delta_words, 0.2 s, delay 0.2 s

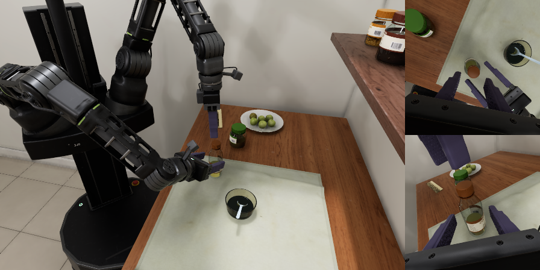R 29 578 669, 53 44 73, 81 0 -59, 70. L 36 470 698, 8 100 -6, -5 -6 -100, 50. Camera 1427, 0 58 82, 100 0 0

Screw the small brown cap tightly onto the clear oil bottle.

R left 25 up 43 near 34 tipaway 0 L left 17 up 25 away 16 tipnear 7 tipright 8
